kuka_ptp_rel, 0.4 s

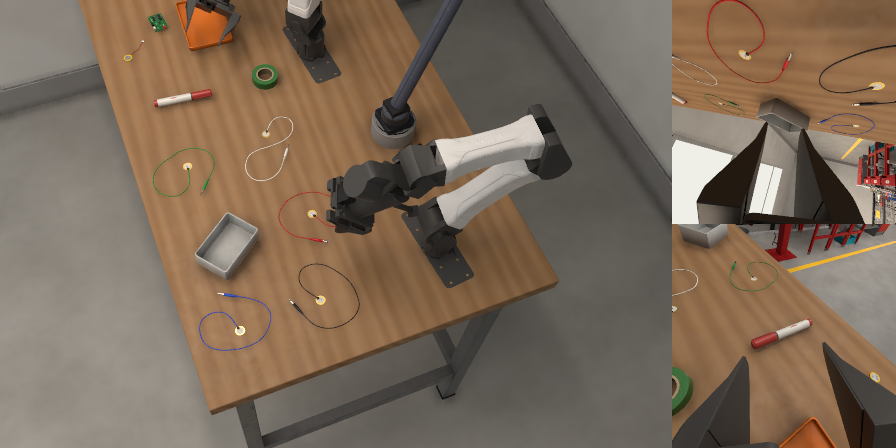R joints -55 1 136 53 28 54, 304 -360 114, 68 57 -46, 73 -58 36, 75. L joints 12 -45 140 44 74 -8, 253 218 119, 56 -40 -73, 47 87 -12, 32. Camera 637 852 1434, -25 -42 -87, -89 46 3

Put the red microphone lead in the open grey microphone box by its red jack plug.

L: PTP_REL {A1 10.88, A2 9.63, A3 4.15, A4 -7.15, A5 6.46, A6 -1.66}
